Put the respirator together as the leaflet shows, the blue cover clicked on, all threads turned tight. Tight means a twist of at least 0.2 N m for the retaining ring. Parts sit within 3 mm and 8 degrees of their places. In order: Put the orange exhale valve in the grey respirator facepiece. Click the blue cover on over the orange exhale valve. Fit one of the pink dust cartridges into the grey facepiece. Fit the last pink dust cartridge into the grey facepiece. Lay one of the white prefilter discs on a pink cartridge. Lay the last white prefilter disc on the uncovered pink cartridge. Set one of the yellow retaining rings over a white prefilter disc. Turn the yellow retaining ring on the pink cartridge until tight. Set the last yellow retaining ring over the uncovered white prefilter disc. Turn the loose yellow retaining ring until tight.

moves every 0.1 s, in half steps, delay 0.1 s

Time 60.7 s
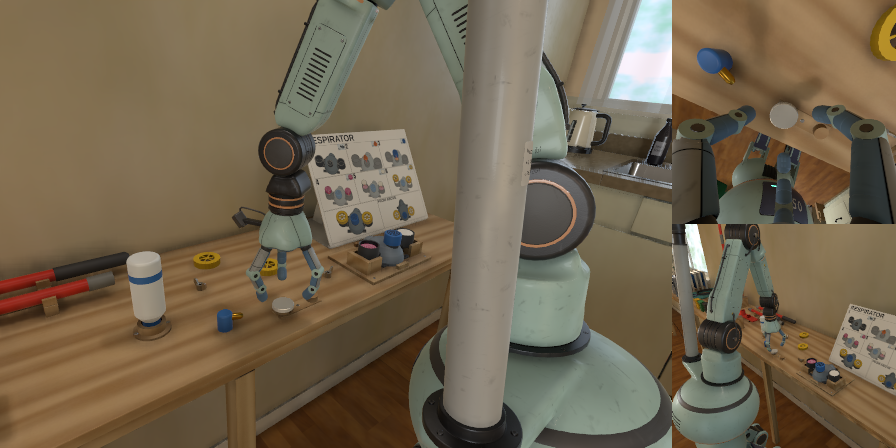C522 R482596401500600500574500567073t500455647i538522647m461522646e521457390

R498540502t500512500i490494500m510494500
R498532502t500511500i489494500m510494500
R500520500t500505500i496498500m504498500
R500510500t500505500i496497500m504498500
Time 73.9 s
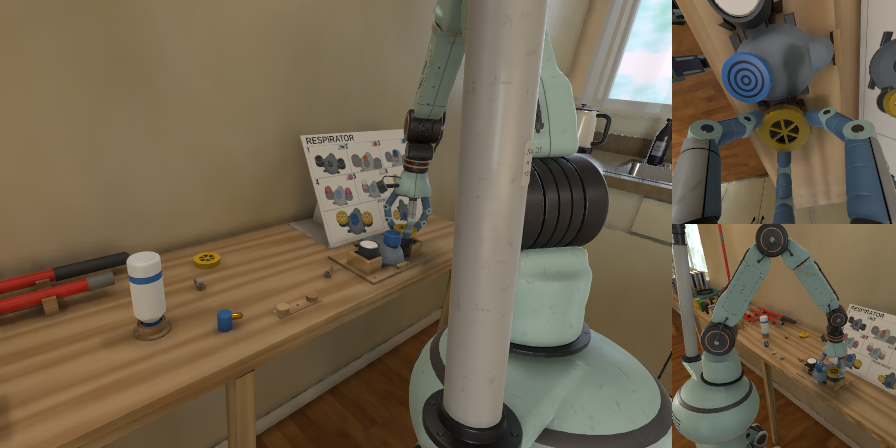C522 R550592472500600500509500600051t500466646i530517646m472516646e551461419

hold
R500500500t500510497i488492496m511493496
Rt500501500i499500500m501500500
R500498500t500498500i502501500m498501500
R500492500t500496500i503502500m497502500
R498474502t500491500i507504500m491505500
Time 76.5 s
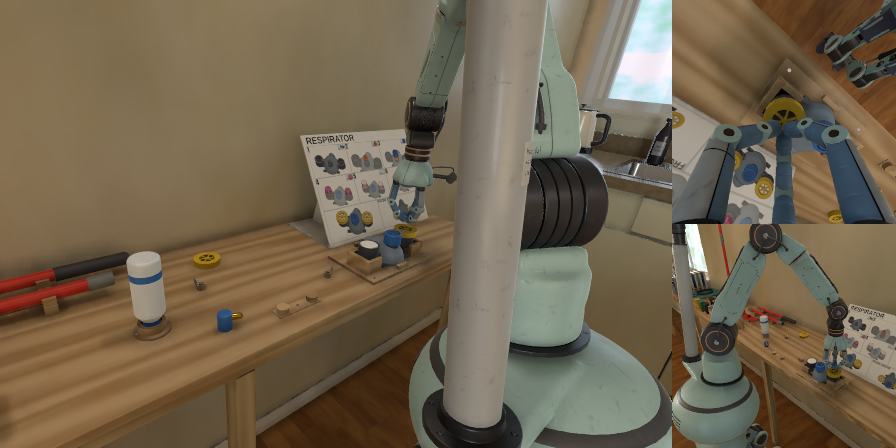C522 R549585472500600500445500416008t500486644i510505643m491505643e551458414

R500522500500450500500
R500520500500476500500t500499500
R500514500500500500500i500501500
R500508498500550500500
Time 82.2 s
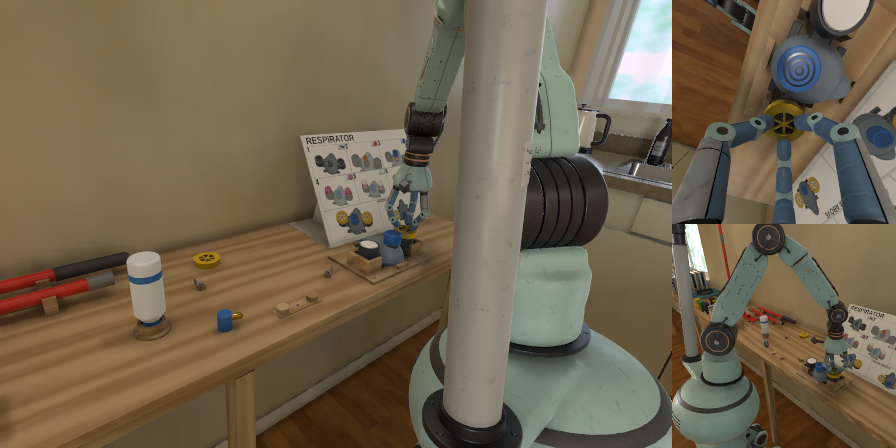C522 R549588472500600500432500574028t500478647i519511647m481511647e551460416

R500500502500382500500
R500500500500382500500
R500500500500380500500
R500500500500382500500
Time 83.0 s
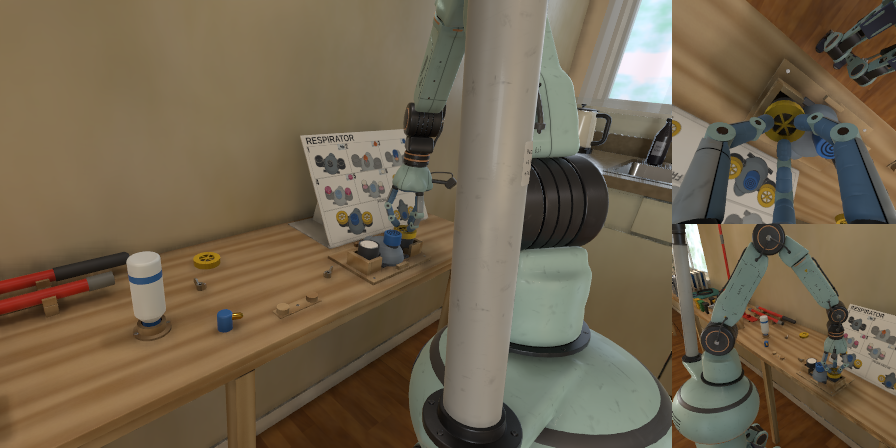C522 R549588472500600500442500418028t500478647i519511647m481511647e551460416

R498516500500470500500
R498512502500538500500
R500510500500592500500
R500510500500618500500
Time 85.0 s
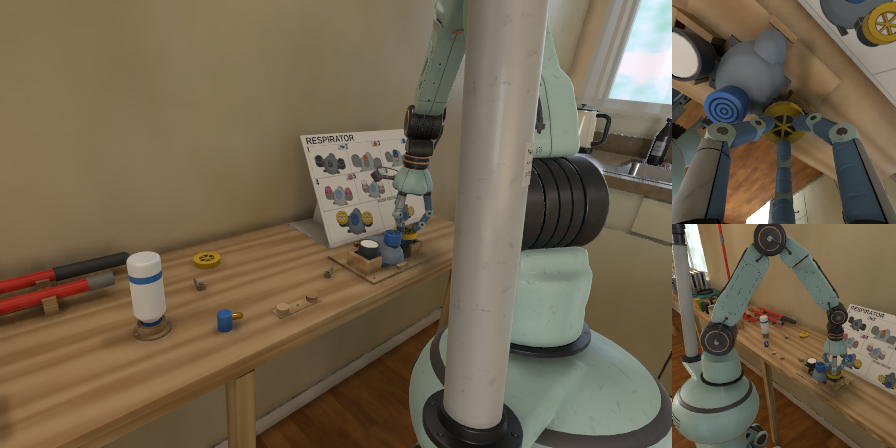C522 R549590472500600500573500568027t500479646i518510647m480511647e551461418

R500510500500626500500i501503500
R500510500500624500500
R500510500500622500500t500498500i502503500m500499500
R500510500500622498500i502502501
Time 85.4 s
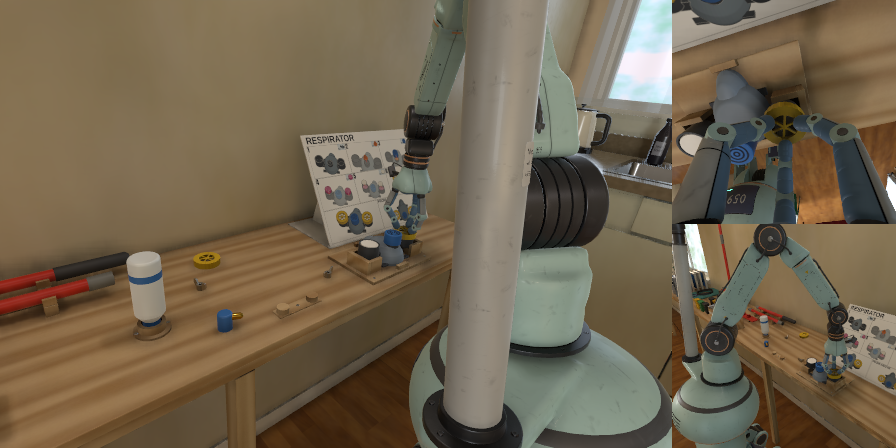C522 R549590472500600500599500484027t500479646i518512646m481513646e551461418

R500510502500624498500t500498501m499498501
R500508502500624500500t500499500i500500501m500497500
R500508502500616500500t500506498i493495497m507493497
R500508500500576498500t500511495i486491493m514489493
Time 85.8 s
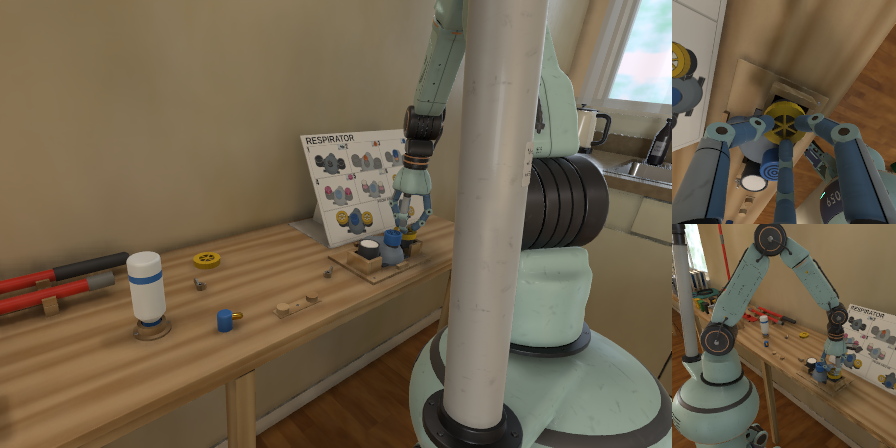C522 R549590472500600500550500413028t500479646i519512646m482513646e551461418

R498508498t500512495i483492492m514490492
Rt500495503i503504502m494503503
Rt500490505
R500496500t500486505i513508506m487508506
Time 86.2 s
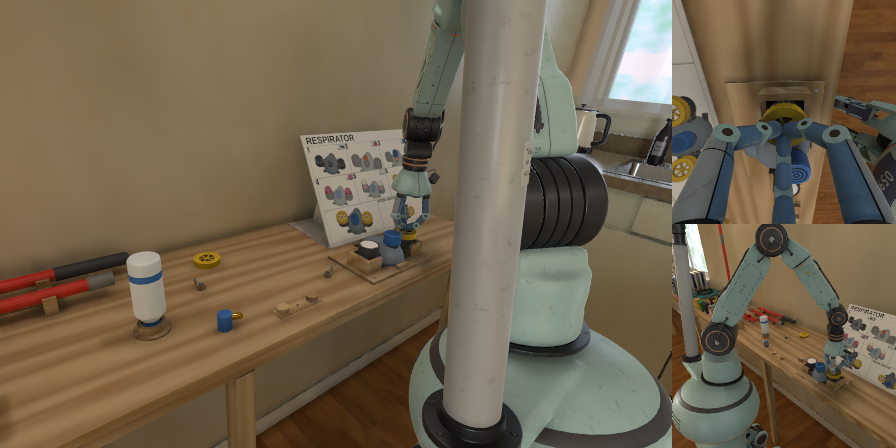C522 R549591472500600500519500402003t500489642i508504641m493504641e551461418

R498480500t500486504i509505503m491506503
R498464500t500487503i507504502m492505502
R498472500t500496501i503502501m496502501
R500488500t500502499m499500500
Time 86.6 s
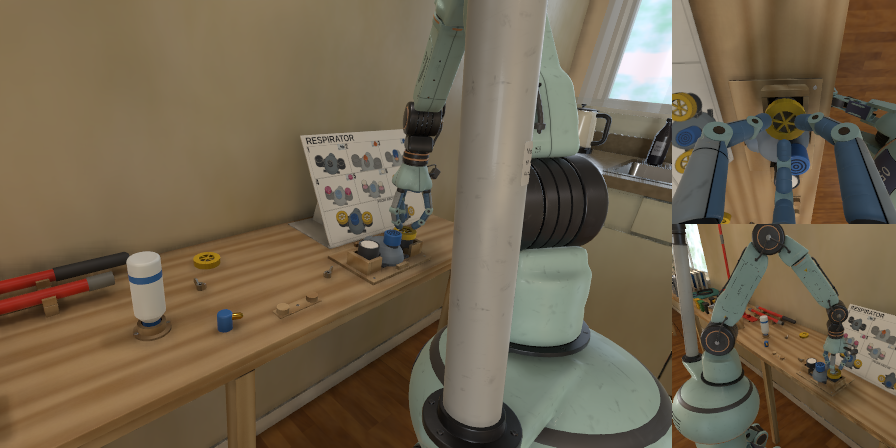C522 R549587472500600500519500402033t500473647i521512647m480512647e551459415

Rt500504499i499500500
hold
R500500500500494500500t500495500i505503500m495503500
R500500500500462500500t500482500i516509500m485509500
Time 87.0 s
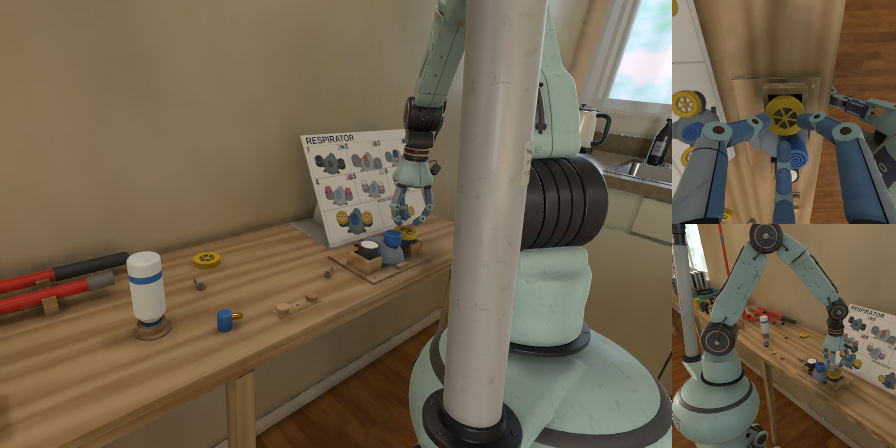C522 R549585472500600500519500402033t500475647i521513647m478512647e551458414

R500500500500426502500t500474500i522513500m478513500
R500502500500410502500t500480500
R500502500500408500500i511506499
R500500500500406500500
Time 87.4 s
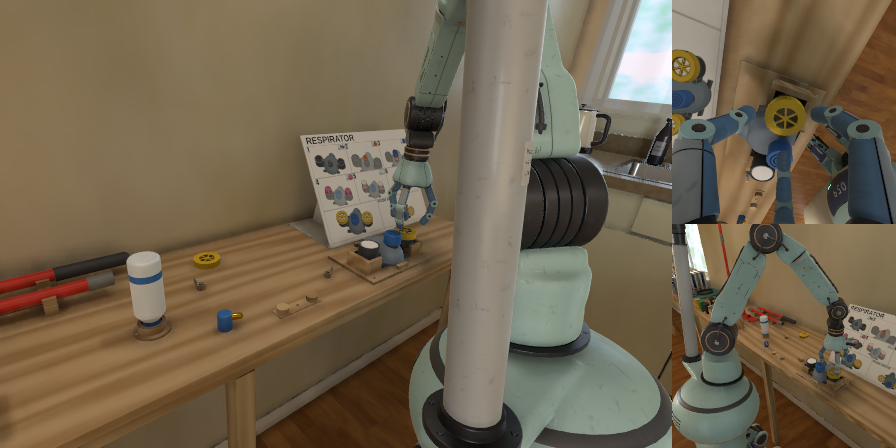C522 R549585472500600500560500420076t500452647i539523647m461523647e551458414

R500500500500408500500
R500500500500406502500
R500500500500406502500
R500500500500406500500
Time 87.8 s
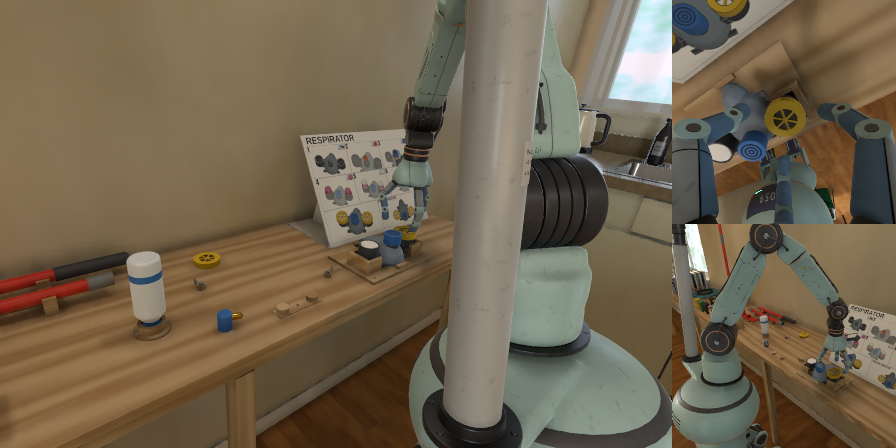C522 R549585472500600500597500477085t500450647i544525647m456525647e551458415

R500500500500412500500
R500504500500444500500
R500508500
R500516500
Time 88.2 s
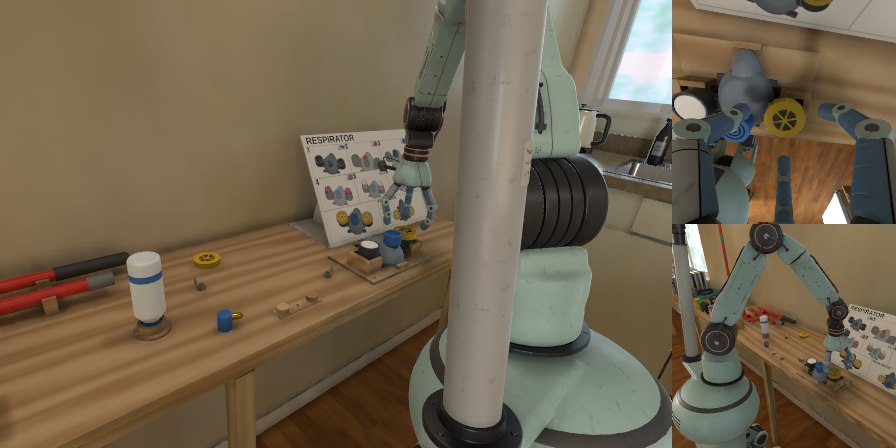C522 R549585472500600500594500535085t500450647i544525647m456525647e551459415

R500518500500500500500
R500514500
hold
hold
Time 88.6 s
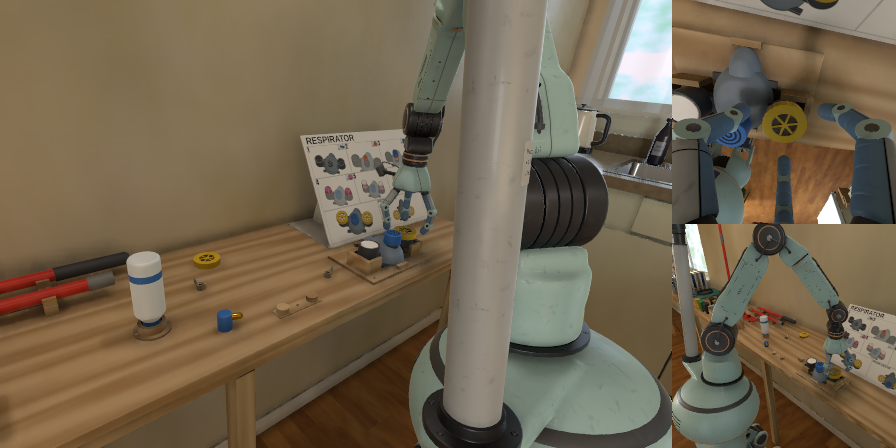C522 R549589472500600500593500536085t500450647i544525647m456525647e551460417

hold
R502512500t500512500i490494500m510494500
R502524500
R502520500t500512500i490494500m510494500
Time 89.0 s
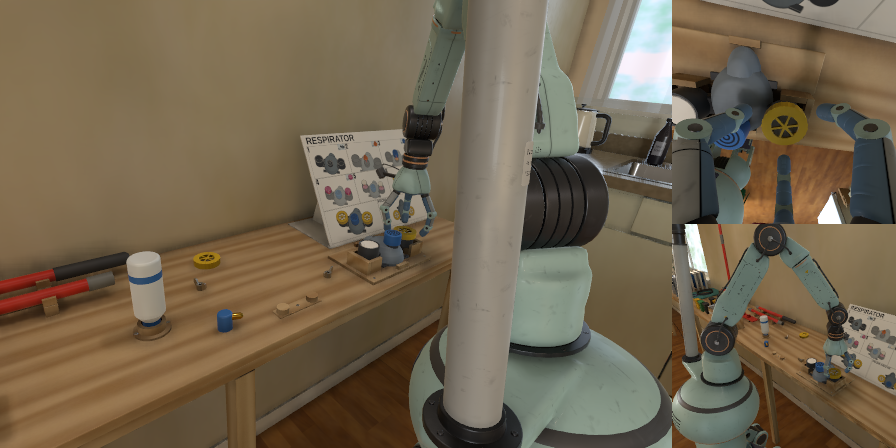C522 R549591472500600500593500536076t500455647i540523647m460523647e551460417

R500510500i491495500
R500504500t500506500i496497500m505498500
R500502500500506500500i496497500m505498500
R500500500500542500500t500506498i494497498m507496498
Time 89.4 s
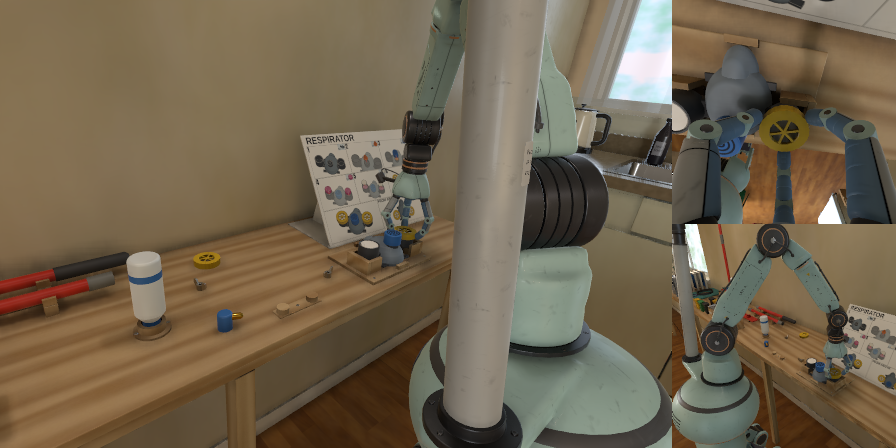C522 R549593472500600500593500536056t500465647i531518647m468519647e551462419

R500500500500580500500t500514495i483490494m517490494
R500500500500596500500t500521492i473486488m526484488
R500500500502596500500t500519493i474488489m523483489
R500498502502580500500i474491490
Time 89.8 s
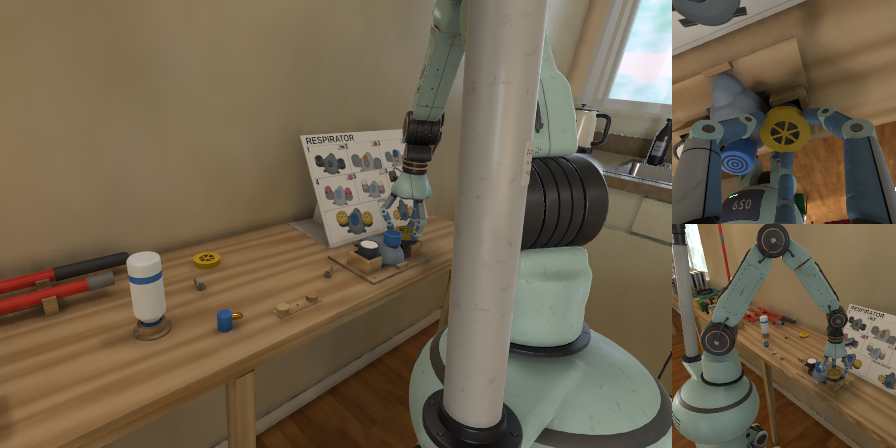C522 R549593472500600500598500480051t500468646i531514646m472521646e551462420

R500498502500554500500t500516495i474495491m518479491
R500500502500532500500t500515495i475497492m516478492
R498500500500516500500t500514495i476500492m513476492
Rt500512496i477503494m510475493
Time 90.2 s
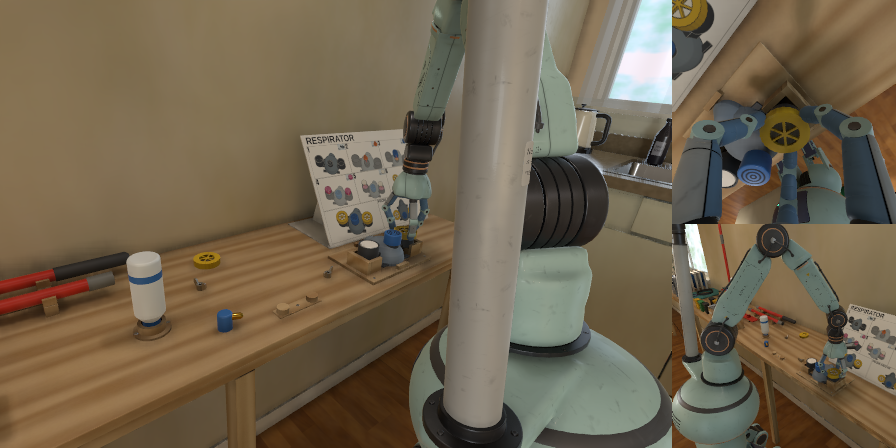C522 R549593472500600500585500448051t500468646i531510646m474525646e551462419

Rt500511497i478505495m507474494
Rt500510497i479507495m507475494
R498500500i481506495
Rt500508498i488499497m508484496
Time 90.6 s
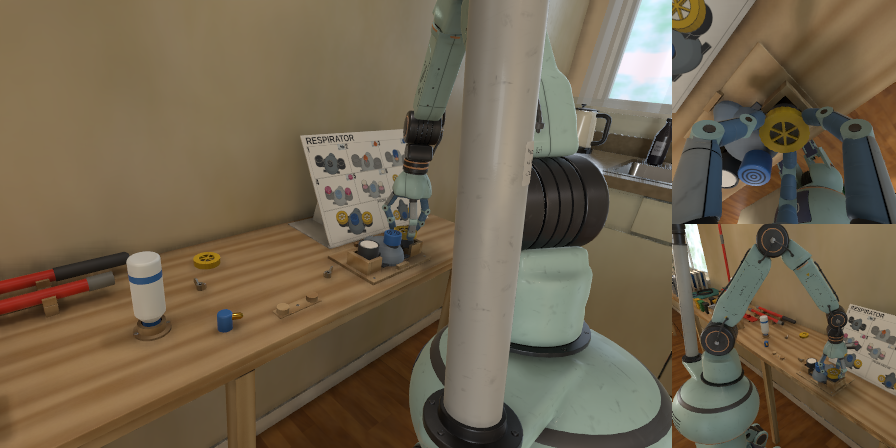C522 R549593472500600500585500447051t500468646i529515646m473524646e551462419

Rt500503499i496499499m502495499
R498498500t500499500i502498500m499501500
R498496500t500497500i503500500m497502500
R496492500500498500500t500495500i504501500m496502500
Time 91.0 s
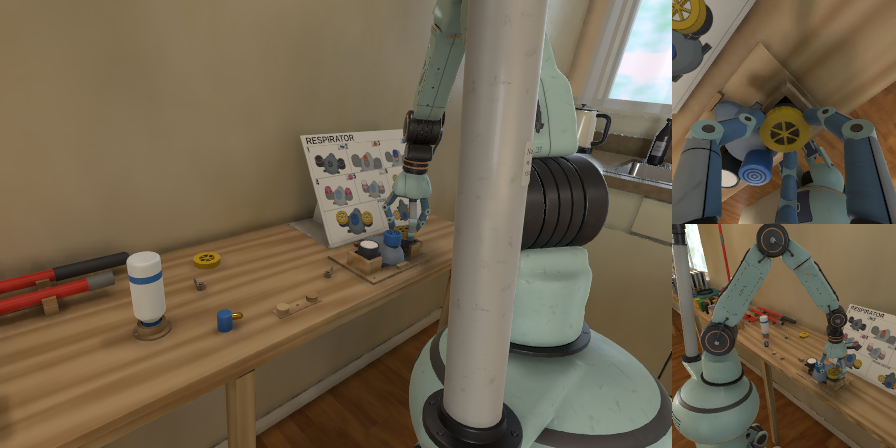C522 R549592472500600500585500447054t500466646i531515646m473525646e551462419

R488472496500478500500t500482500i514510500m483505500
R472454490500454500500t500479500i519514499m481504500
R442452479500434500500t500484500i514511500m484502500
R414462471498422500500i507506500m492500500
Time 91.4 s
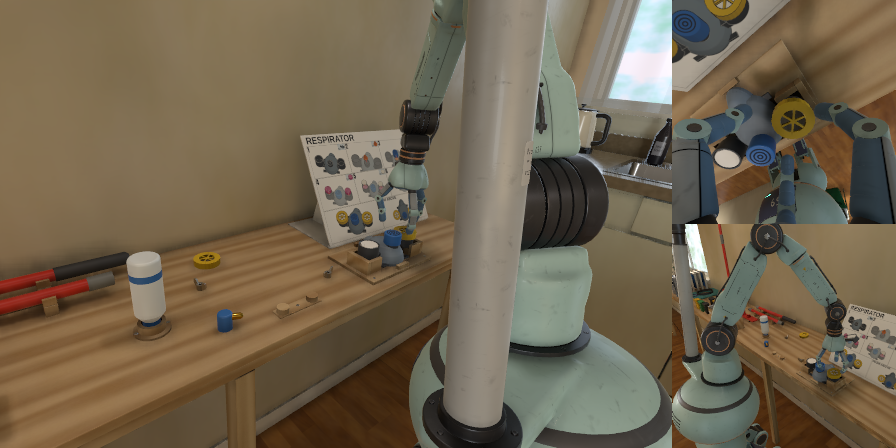C522 R545586471500600501594500467087t500448647i545525646m457529646e550459415

R400476467498416500500i501501500
R396490468500418500500
R394498470500416502500i499500500m499499500
R394502472498416502500
